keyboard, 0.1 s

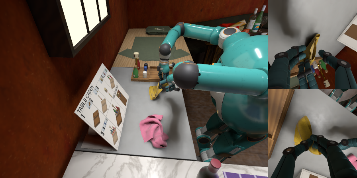R 174 616 872, 1 100 0, 43 -1 -90, 0, tips 0 -7 145, 12 3 147, -12 5 147. L 169 604 787, -41 83 37, -91 -38 -16, 33, tips 0 25 146, 12 -25 147, -12 -25 147. Base. Camera 711, -2 61 79, 100 4 0

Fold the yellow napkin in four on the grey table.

L> a4 f7 w6 x7 thumb 0 0 1 index 0 1 1 middle 0 1 1
